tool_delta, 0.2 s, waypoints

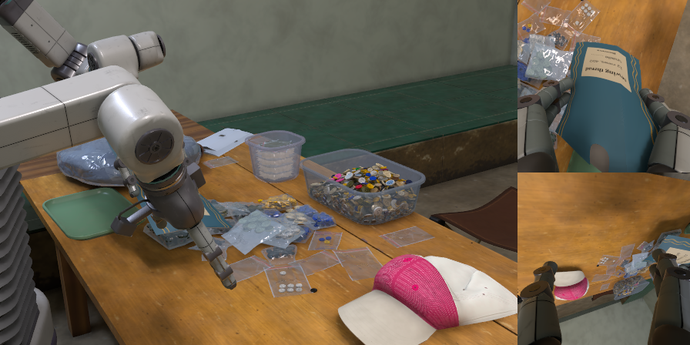R -104 414 846, 15 86 49, -61 -31 73, 126, tips 0 -75 146, 12 74 147, -12 74 147. L -198 432 1162, 34 88 -32, -70 0 -72, 93, tips 0 58 145, 12 -49 146, -12 -54 146. Camera 590, -1 34 94, 100 4 0

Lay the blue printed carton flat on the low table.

R513489495505501482500 L521538525490501517484t500496501i500500500m500505501
